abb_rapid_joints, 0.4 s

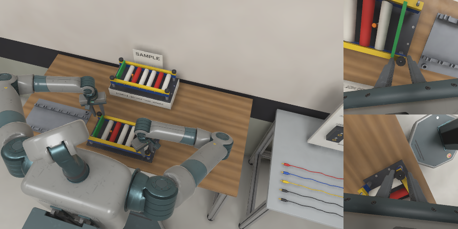R joints 57 26 -88 127 59 -97 44, 390 -62 894, 0 0 -100, -81 59 0, 36. L joints 73 49 -97 110 72 -75 -92, 532 267 893, 0 0 -100, -41 91 -1, 36. Torso joints 829. Base. Camera -144 -332 2235, 50 13 -86, 28 -96 1
T_ROB_R: MoveAbsJ [57.4,26.2,-88.2,126.8,58.8,-97.0,44.4], vmax, fine, tool0;
T_ROB_R: g_MoveTo 36.4;
T_ROB_L: MoveAbsJ [72.6,49.4,-97.2,110.4,71.5,-74.8,-91.6], vmax, fine, tool0;
T_ROB_L: g_MoveTo 36.5;
Set_torso [829.1];
Set_base [0.0,0.0,0.0];

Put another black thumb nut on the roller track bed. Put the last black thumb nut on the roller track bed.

T_ROB_R: MoveAbsJ [58.2,26.2,-87.5,127.7,60.1,-97.8,45.0], vmax, fine, tool0;
T_ROB_L: MoveAbsJ [73.7,49.9,-96.7,111.4,72.6,-76.0,-91.5], vmax, fine, tool0;
